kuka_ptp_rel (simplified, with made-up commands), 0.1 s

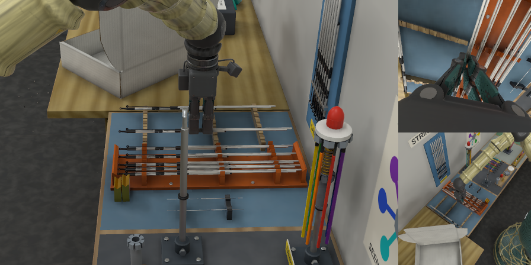R joints 129 6 49 99 -50 -56 70, 685 122 75, 0 1 -100, -7 -100 -1, 7. Torso joints 422. Camera 516 -1053 820, 12 83 -54, 99 -12 3

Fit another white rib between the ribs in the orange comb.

PTP_REL {A1 0.56, A2 1.71, A3 -0.80, A4 1.53, A5 -0.59, A6 0.37, A7 -0.51}
GRIP(0.0)
